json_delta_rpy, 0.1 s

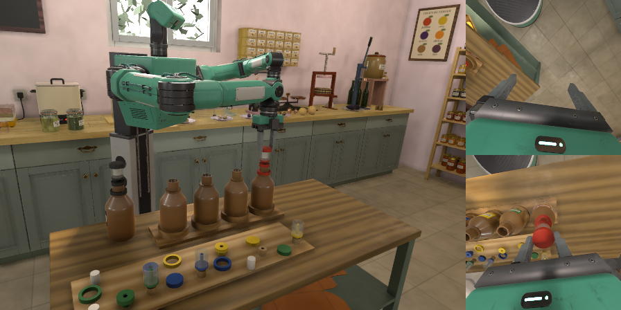R 601 -90 273, 0 0 -100, 55 83 0, 44. L 462 385 381, 0 0 -100, 0 100 0, 110. Base. Camera 929 -1141 578, -38 87 -30, 91 41 4

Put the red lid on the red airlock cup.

{"right": {"grip": 0.31}}
